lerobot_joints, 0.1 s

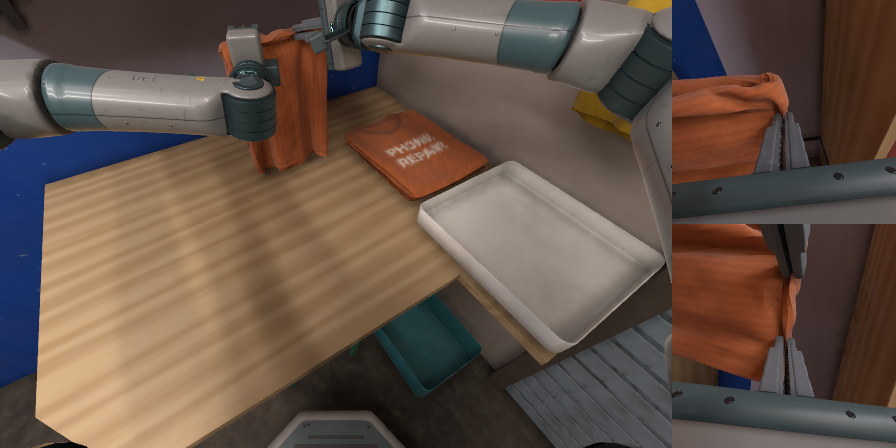R joints 100 23 -94 91 -141 35 -23, 832 74 1131, 77 57 -29, 25 15 96, 4. L joints 96 33 -99 117 3 -93 8, 774 163 1128, 99 17 -2, 2 1 100, 4. Torso joints 627. Base. Head 0 50. Camera 134 1 1347, 64 0 -77, 0 -100 0
{"right_j1.pos": 99.6, "right_j2.pos": 22.7, "right_j3.pos": -94.0, "right_j4.pos": 91.0, "right_j5.pos": -141.4, "right_j6.pos": 34.9, "right_j7.pos": -23.3, "right_grip.pos": 3, "left_j1.pos": 96.3, "left_j2.pos": 33.3, "left_j3.pos": -99.1, "left_j4.pos": 117.5, "left_j5.pos": 3.3, "left_j6.pos": -93.1, "left_j7.pos": 7.8, "left_grip.pos": 3, "t1.pos": 627.1, "forward.pos": 0.0, "left.pos": 0.0, "turn_left.pos": 0.0, "pan.pos": 0.0, "tilt.pos": 50.0}

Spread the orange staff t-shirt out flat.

{"right_j1.pos": 99.5, "right_j2.pos": 25.4, "right_j3.pos": -94.5, "right_j4.pos": 96.5, "right_j5.pos": -140.8, "right_j6.pos": 37.7, "right_j7.pos": -22.7, "right_grip.pos": 0, "left_j1.pos": 95.2, "left_j2.pos": 32.0, "left_j3.pos": -97.4, "left_j4.pos": 120.8, "left_j5.pos": 7.6, "left_j6.pos": -97.3, "left_j7.pos": 9.2, "left_grip.pos": 0, "t1.pos": 626.7, "forward.pos": -0.1, "left.pos": 0.0, "turn_left.pos": 0.0, "pan.pos": 0.0, "tilt.pos": 50.0}
